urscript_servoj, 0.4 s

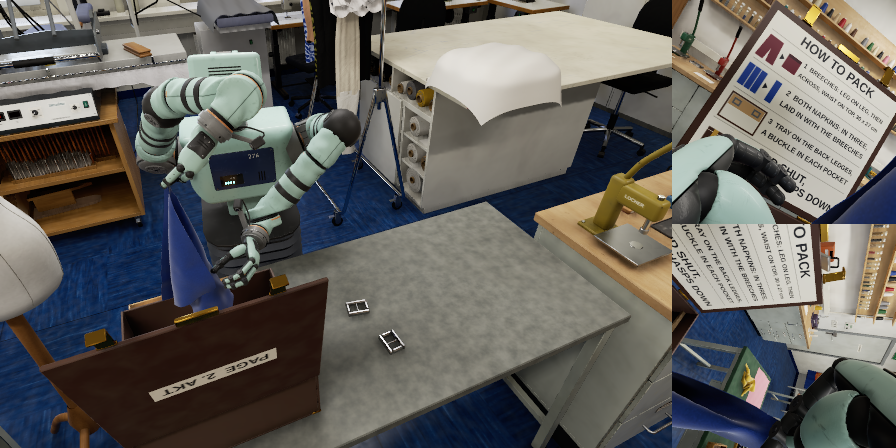R joints 148 21 -123 40 157 -145 88, 539 -136 525, -31 -63 -71, 90 -44 -1, 0, tips 5 44 101, 15 23 96, 2 48 109. L joints 127 33 -118 111 164 75 19, 557 -91 299, 44 -88 -14, -89 -45 0, 36, tips 13 -15 105, 18 -64 105, 3 -63 106. Torso joints 223. Base. Camera 1261 -24 935, -77 20 -61, 27 96 -2
servoj([2.5806, 0.3613, -2.1554, 0.6934, 2.7430, -2.5363, 1.5445]) # right
rq_move(255) # right
set_thumb([0.005, 0.044, 0.101]) # right
set_index([0.015, 0.023, 0.096]) # right
set_middle([0.002, 0.048, 0.109]) # right
servoj([2.2085, 0.5768, -2.0519, 1.9406, 2.8647, 1.3082, 0.3331]) # left
rq_move(141) # left
set_thumb([0.013, -0.015, 0.105]) # left
set_index([0.018, -0.064, 0.105]) # left
set_middle([0.003, -0.063, 0.106]) # left
set_torso([0.223])
set_base([0.000, 0.000, 0.0000])

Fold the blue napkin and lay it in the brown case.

servoj([2.5807, 0.3597, -2.1558, 0.6888, 2.7441, -2.5388, 1.5432]) # right
set_thumb([0.017, 0.073, 0.083]) # right
set_index([0.015, 0.017, 0.092]) # right
set_middle([0.005, 0.025, 0.096]) # right
servoj([2.0862, 0.5935, -1.9052, 1.8911, 2.8672, 1.2939, 0.1780]) # left
rq_move(140) # left
set_index([0.018, -0.063, 0.106]) # left
set_base([0.000, 0.000, -0.0001])
